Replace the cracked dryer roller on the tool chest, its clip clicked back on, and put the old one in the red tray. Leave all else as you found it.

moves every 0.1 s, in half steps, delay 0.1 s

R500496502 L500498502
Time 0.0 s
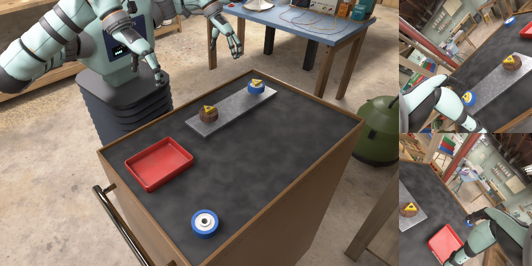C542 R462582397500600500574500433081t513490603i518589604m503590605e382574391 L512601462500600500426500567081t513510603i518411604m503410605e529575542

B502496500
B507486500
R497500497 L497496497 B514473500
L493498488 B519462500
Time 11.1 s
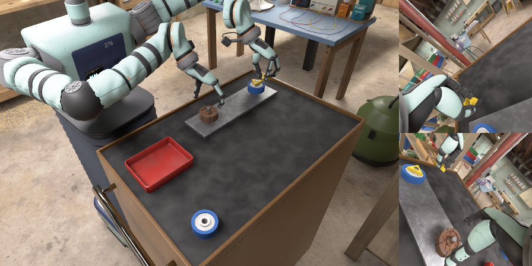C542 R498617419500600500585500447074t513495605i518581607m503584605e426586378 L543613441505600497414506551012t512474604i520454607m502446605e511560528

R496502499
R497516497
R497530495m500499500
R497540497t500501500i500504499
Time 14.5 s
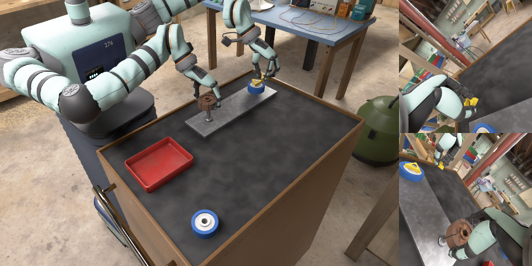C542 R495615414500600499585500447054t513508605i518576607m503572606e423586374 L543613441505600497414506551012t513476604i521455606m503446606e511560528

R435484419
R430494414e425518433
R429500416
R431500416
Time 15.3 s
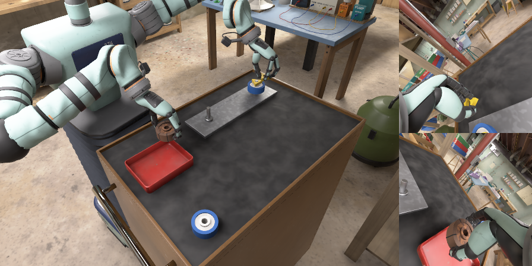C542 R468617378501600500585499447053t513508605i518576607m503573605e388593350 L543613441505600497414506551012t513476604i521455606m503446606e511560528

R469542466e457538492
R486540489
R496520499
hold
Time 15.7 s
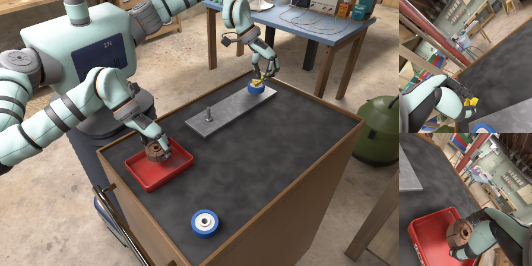C542 R464625374500600500585500447053t513508605i518576607m503573605e381599349 L543613440505600497414506551012t513476604i521455606m503446606e511560528

hold
hold
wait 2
R500496502
hold
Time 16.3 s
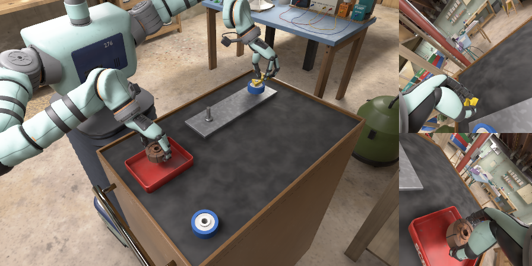C542 R464625374500600500585500447053t513508605i518576607m503573605e381599349 L543613440505600497414506551012t513476604i521455606m503446606e511560528

hold
R498512501
R498528501
R498534501
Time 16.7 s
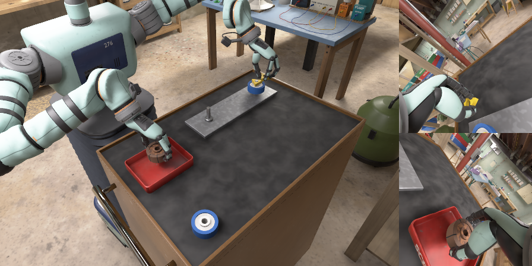C542 R464627374500600500585500447053t513508605i518576607m503573605e381602350 L543613441505600497414506551012t513476604i521455606m503446606e511560528

R498536501
R498530501
R498522501
R498510501
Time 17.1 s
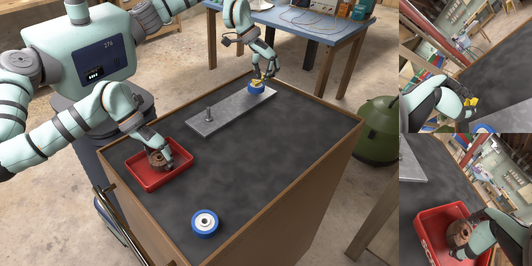C542 R464634374500600500585500447053t513508605i518576607m503573605e380606350 L543613440505600497414506551012t513476604i521455606m503446606e511560528

hold
hold
Rt499507499i499499500m501494499
Rt500499500i500499500m500499500 Lt505484495i495513494
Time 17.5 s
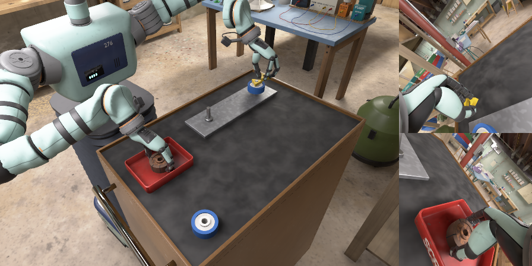C542 R464635374500600500585500447054t513508604i518576607m503573605e380607350 L543613441505600497414506551012t513476604i521455606m503446606e511560528

Ri500501500m500501500
Rt500499500i500502500m500502500
Rt500499500i500503500m500502500
Rt500498500i500503500m500503500 Li499513495
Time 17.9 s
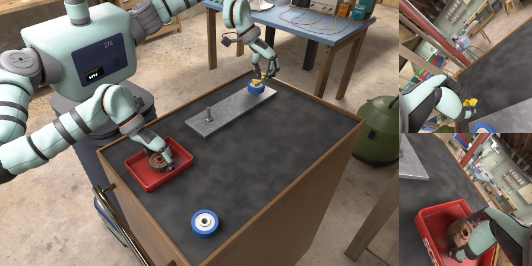C542 R464635374500600500585500447059t513506604i518579607m503575605e380607350 L543613440505600497414506551014t512476604i517454606m501446606e511560528

Rt500497500i500502500m500503500
hold
hold
hold
R498484500t500493500i500503499m500505500
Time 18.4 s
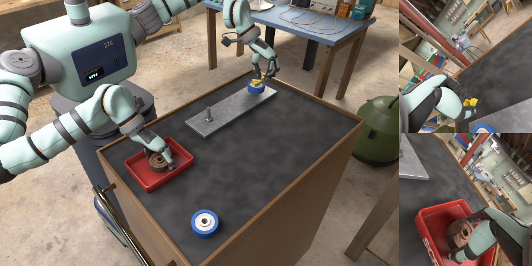C542 R464636374500600500585500447063t513503604i518581607m503578605e380607350 L543613440505600497414506551014t512476604i519454606m502446606e511560528

R498462500i500506498
R504444491t500494500i500507498m500505500
R517434471t500497500i500507498
R533444446t500498500i500506498
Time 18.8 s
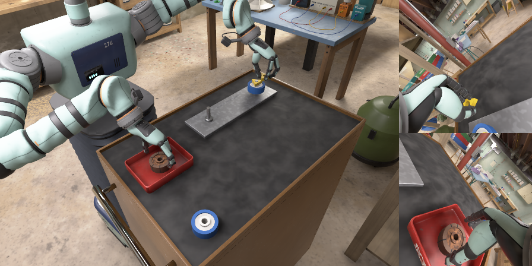C542 R466625371500600500585500447076t513496604i518586605m503583605e382600349 L543612441505600497414506551014t512476604i519454606m502446606e511560528

R548472427
R555492416t500499500m500501500
R555500414t500499500i500501500e536518513
R555500414t500499500i501500500m500502500
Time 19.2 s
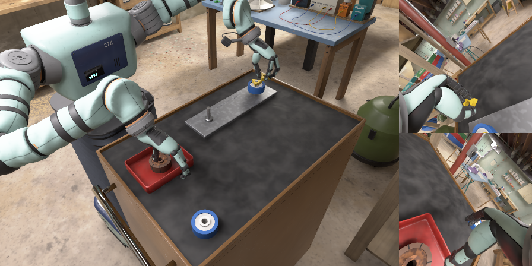C542 R478622353499600500585501447079t513494604i518587605m503584605e388600351 L543613440505600497414506551014t512476604i519454606m502446606e511560528

R555502414t500499500i500499500
R555500414499500498500t500499500
R552500418
R543506432t500499500i500501500m501501500
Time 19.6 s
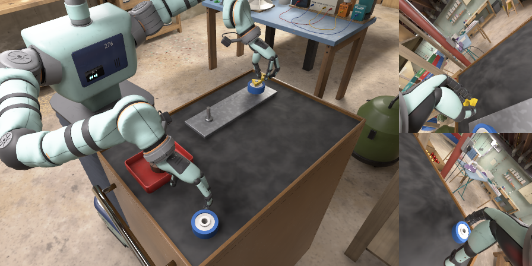C542 R490622335499600502585502447080t513493604i518586605m503585605e400598356 L543613440505600497414506551014t512476604i519454606m502446606e511561528

R527518455
R512518476
R502508490
hold
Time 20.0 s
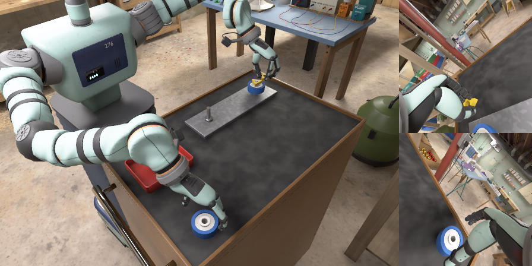C542 R495626328500600501585501447081t513492604i518587605m504586605e405598359 L543613440505600497414506551014t512476604i519454606m502446606e511561528

hold
hold
R498520501t500501500
R498540500t500505501i500497501m500498500
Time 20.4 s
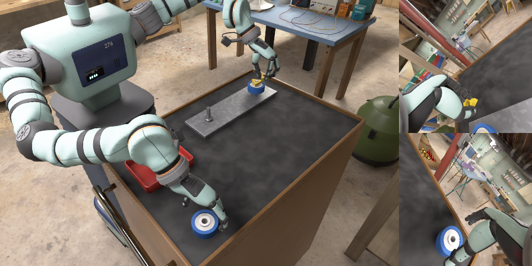C542 R495628328500600500585500447081t513492604i518587605m504586605e405599359 L543613441505600497414506551014t512476604i519454606m502446606e511561528

R499544498t500502500i500498500 Lt505485496m502510495
R498540500t500503500i500496500m500496500
R498524501i500498500
Ri500500499
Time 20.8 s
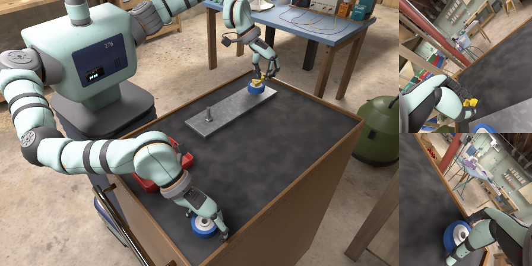C542 R495636327500600500585500447074t513495604i517580607m504583605e404603360 L543613440505600497414506551014t512477604i518454606m502446606e511561528

Rt500497500i500503498
Ri500503498m500497500
Ri500508498m500495500
hold
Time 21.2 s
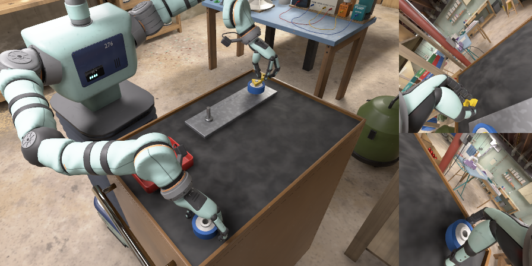C542 R495636328500600500585500447075t513493604i517580607m504580605e404603360 L543613441505600497414506551014t512477604i518455606m502446606e511561528

Rm500495500
Rm500495500
Rm500495500
Rm500495500
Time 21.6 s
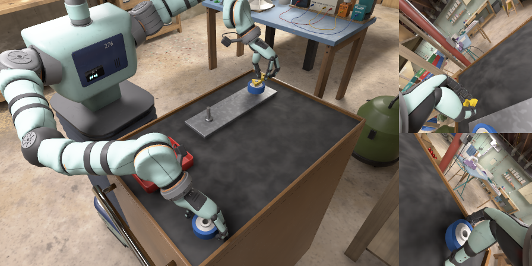C542 R495636328500600500585500447075t513492604i517587605m504574605e404603360 L543613440505600497414506551014t512477604i518455606m502446606e511561528

Rm500495500
Rm500495500
Rm500495500
Rm500495500
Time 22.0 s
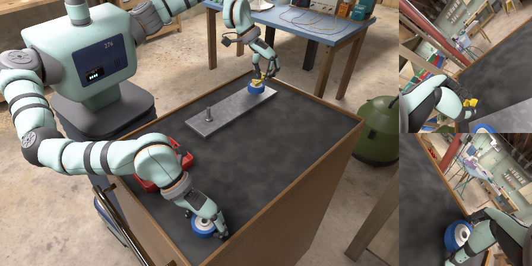C542 R495636328500600500585500447073t513492604i517587605m504568605e404603360 L543613440505600497414506551014t512477604i518455606m502446606e511561528

Rm500495500
Rm499495500
Rm499495500
Rm500495500
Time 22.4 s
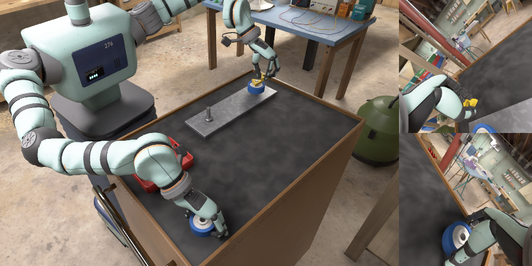C542 R495636328500600500585500447070t513492604i517587605m503563606e404603360 L543613441505600497414506551014t512477604i518455606m502446606e511561528

Rt500504501i500499500m500499499
Rt500512503i500495502m500498499
Rt500518503i500491502m500496498
Rt500518502i500490502m500494498
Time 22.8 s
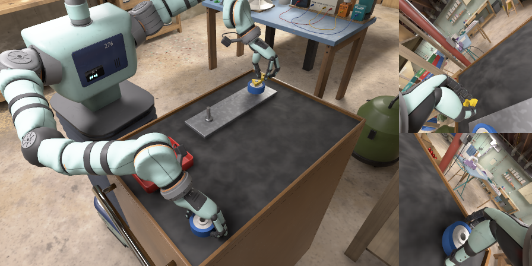C542 R495636328500600500585500447063t513497605i517582606m503564606e404603360 L543613441505600497414506551014t512477604i518455606m502446606e511561528

Rt500513502m501491498
Rt499509501m501488497
hold
hold
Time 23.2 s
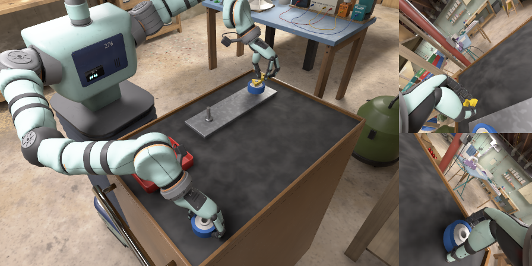C542 R495636328500600500585500447057t514501606i517575607m503565606e404603360 L543613441505600497414506551014t512477604i518455606m502446606e511561528

R497476505
R497452514
R499436541
R500432568
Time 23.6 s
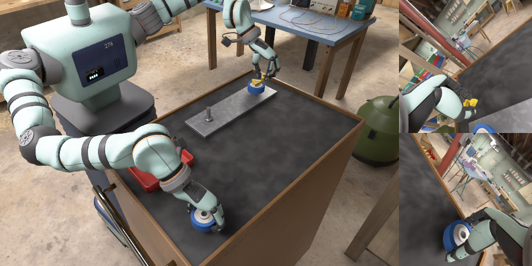C542 R495628332500600500585500447057t514500606i517575607m503565606e404600359 L543613440505600497414506551014t512477604i518455606m502446606e511561528

R501434582
R502440589
R503452593t498509500
R501464599
